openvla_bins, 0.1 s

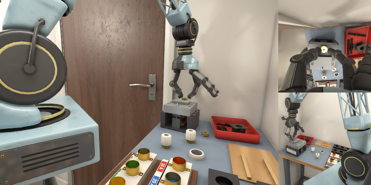R 213 6 707, 7 97 22, 85 6 -52, 19, tips 0 -22 176, 30 125 157, 0 20 178, -30 124 157. Camera 264, 0 -99 -17

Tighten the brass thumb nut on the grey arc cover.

128 128 128 121 97 124 18 128 130 128 128 128 128 128 126 128 128 128 128
